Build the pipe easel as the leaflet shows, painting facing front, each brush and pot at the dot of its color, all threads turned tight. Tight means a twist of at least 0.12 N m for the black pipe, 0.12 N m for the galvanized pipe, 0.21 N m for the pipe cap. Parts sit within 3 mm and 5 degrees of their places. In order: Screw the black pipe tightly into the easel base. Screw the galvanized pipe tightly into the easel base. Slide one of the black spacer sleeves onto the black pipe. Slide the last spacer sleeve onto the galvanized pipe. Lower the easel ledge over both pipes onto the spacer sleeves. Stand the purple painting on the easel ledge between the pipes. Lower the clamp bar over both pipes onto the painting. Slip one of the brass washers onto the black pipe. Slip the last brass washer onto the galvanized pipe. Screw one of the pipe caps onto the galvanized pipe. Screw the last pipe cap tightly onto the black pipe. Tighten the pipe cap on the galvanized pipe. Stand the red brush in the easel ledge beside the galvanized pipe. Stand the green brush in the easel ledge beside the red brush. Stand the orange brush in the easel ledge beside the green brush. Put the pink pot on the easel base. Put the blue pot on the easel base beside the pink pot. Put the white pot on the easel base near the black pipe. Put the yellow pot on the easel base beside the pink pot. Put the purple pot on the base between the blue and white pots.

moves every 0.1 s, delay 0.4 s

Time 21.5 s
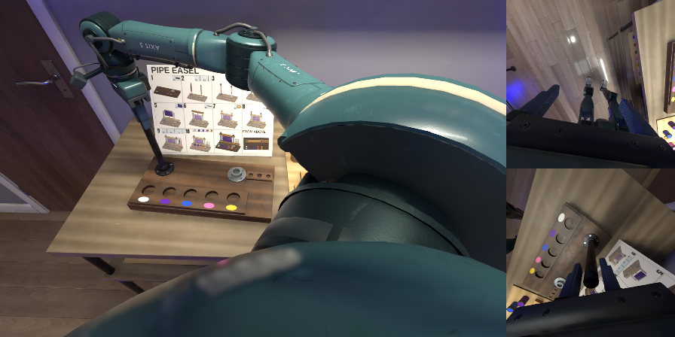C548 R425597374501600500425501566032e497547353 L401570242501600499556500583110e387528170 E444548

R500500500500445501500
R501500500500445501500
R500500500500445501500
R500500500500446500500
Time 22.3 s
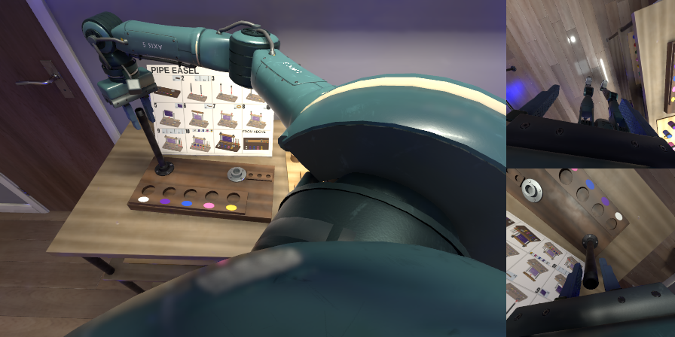C548 R425597374499600500442500418032e498547354 L401570242501600499556500583110e387528170 E444548

R501500500500445500500
R500500500500446500500
R500500500500445501500
R500500500500445501500
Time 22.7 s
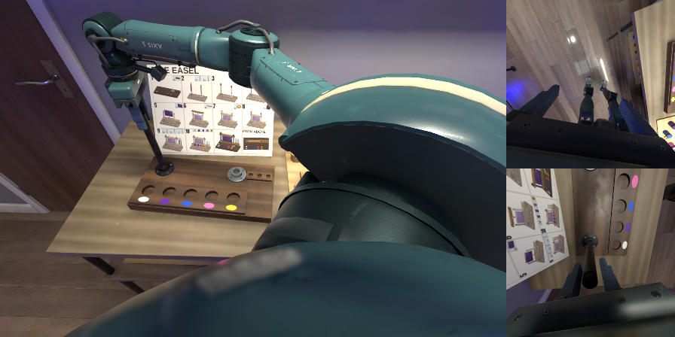C548 R425597374499600500523500403032e498546353 L401570242501600499556500583110e387528170 E444548

R500500500500445500500
R499500500500445500500
R499500500500445501500
R500500500500446501500
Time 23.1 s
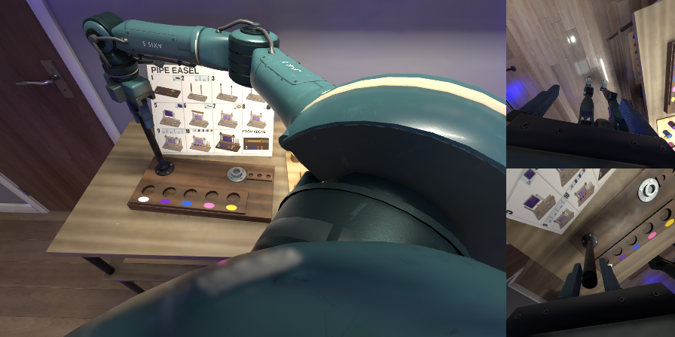C548 R425597374499600499588500452032e498546353 L401570242501600499556500583110e387528170 E444548

R500500500500445500500
R500500500500445500500
R500500500500449500500
R500500500500468500500
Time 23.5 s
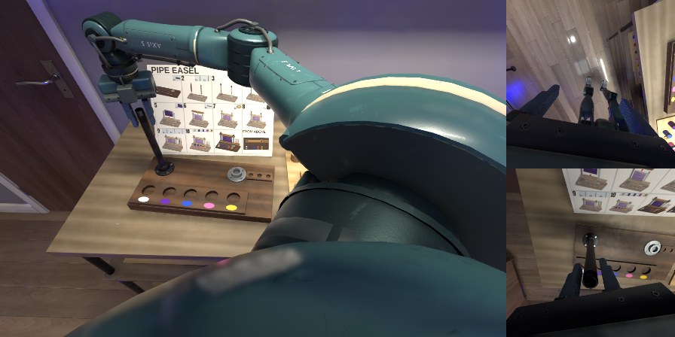C548 R425597374500600499595500533032e498546353 L401570242501600499556500583110e387528170 E444548

R500500500500489500500
hold
hold
R500500500500500500468
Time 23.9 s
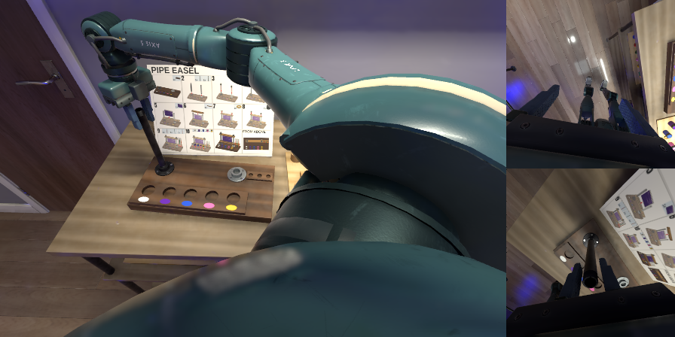C548 R425597374501600499545500589032e497545353 L401570242501600499556500583110e387528170 E444548

hold
hold
hold
hold
hold
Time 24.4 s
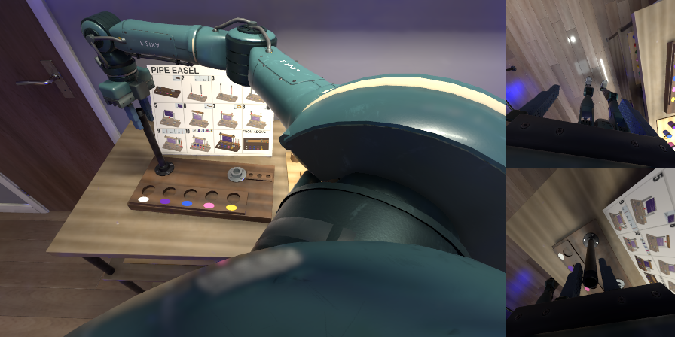C548 R425597374501600499541500591026e497545353 L401570242501600499556500583110e387528170 E444548

R500500500500523500500
R500500500500547500500e500496501
R500500500500554500500
R500500500500554500500
R501500500500555500500
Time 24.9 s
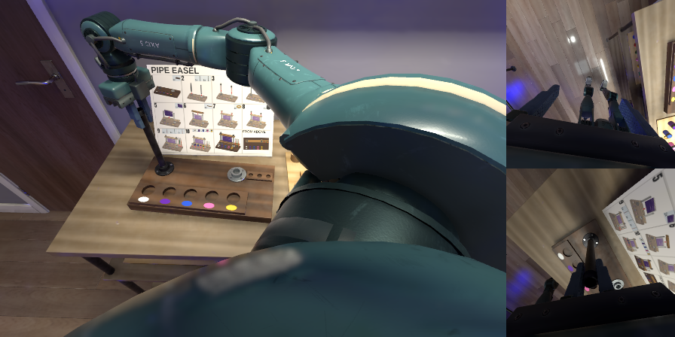C548 R425597374501600500541500591020e497545353 L401570242501600499556500583110e387528170 E444548

R501500500500556500500
R501500500500555500500
R501500500500556499500
R501500500499556499500
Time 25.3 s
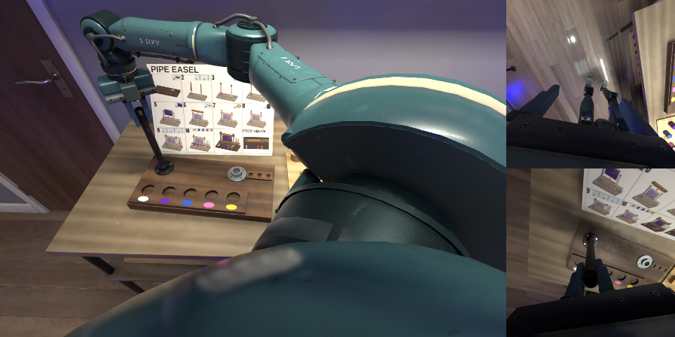C548 R425596374500600500593500538020e497544353 L401570242500600499556500583110e387528170 E444548

R501500500499555500500
R501500500500555499500
R501500500499555499500
R502500499499555499500
